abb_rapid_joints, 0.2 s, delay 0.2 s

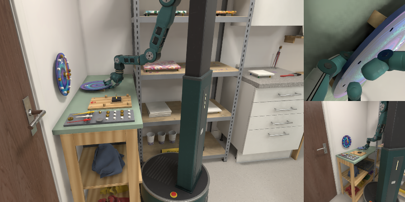R joints -4 13 74 1 -81 -13, 560 58 875, 69 21 -70, 67 20 72, 10, tips 0 0 153, 17 10 113, -17 10 113. Torso joints 826. Base. Camera -448 1109 1330, 47 -80 -38, -86 -50 0
MoveAbsJ [-3.9,13.0,73.6,1.3,-80.8,-13.1], vmax, fine, tool0;
g_MoveTo 9.5;
Set_thumb [0.0,-0.1,152.5];
Set_index [16.9,9.8,112.7];
Set_middle [-16.9,9.8,112.6];
Set_torso [826.2];
Set_base [0.0,0.0,0.0];

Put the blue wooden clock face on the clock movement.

MoveAbsJ [-4.2,15.0,70.5,1.3,-79.6,-12.8], vmax, fine, tool0;
g_MoveTo 11.0;
Set_thumb [0.0,-2.6,154.0];
Set_index [16.8,10.1,112.5];
Set_middle [-16.8,10.1,112.5];
Set_base [0.1,0.0,0.0];
